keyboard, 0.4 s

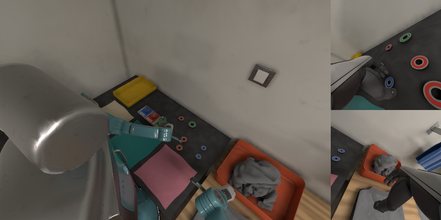R 231 726 137, 0 100 0, 93 0 36, 60, tips 15 9 124, 21 84 125, 4 84 125. L 35 883 530, 1 100 3, -12 3 -99, 46, tips 15 -17 124, 21 -77 125, 4 -78 125. Base. Camera 903, 1 76 65, 100 -1 0

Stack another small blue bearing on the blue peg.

L> f6 x1 thumb 0 -2 0 index 0 2 0 middle 0 2 0
